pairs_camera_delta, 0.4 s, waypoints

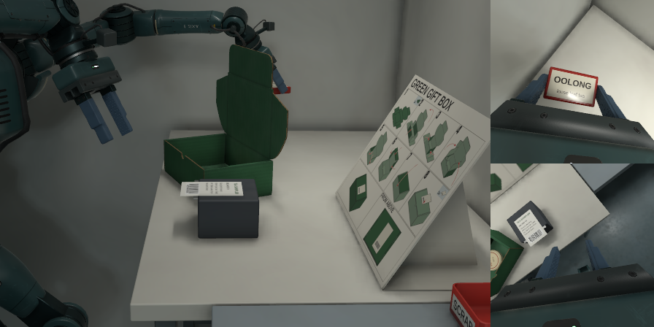R -216 -54 1068, 45 89 9, -36 27 -89, 50. L 76 -213 1749, 49 71 50, 45 28 -85, 90. Base. Camera 487, 2 -95 -30

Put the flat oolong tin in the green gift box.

R: position x=+0 y=+0 z=+0 | L: position x=+0 y=+0 z=+0 rotation rx=+0.0 ry=-0.1 rz=+0.0 grip=-4 | base forward=-33 left=-56 turn_left=+6.1
